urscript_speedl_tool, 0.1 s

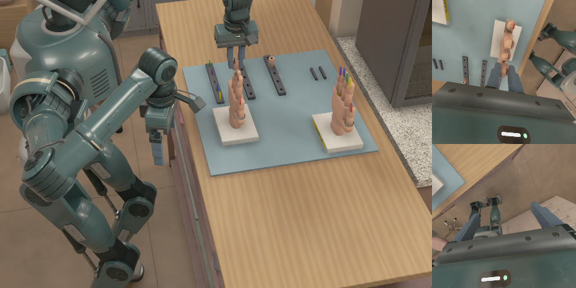R -117 996 1013, 0 100 0, -15 0 -99, 110. L 51 1092 1418, 0 100 0, -98 0 -20, 18. Base. Camera 2215, 0 70 71, 100 0 0

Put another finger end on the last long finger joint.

speedl(in_tool([0.000, 0.000, 0.000, 0.00, 0.00, 0.00]), a=5) # right
rq_move(0) # right
speedl(in_tool([-0.003, 0.002, 0.045, 0.00, 0.00, 0.00]), a=5) # left
rq_move(255) # left
set_base([0.000, 0.000, 0.00])
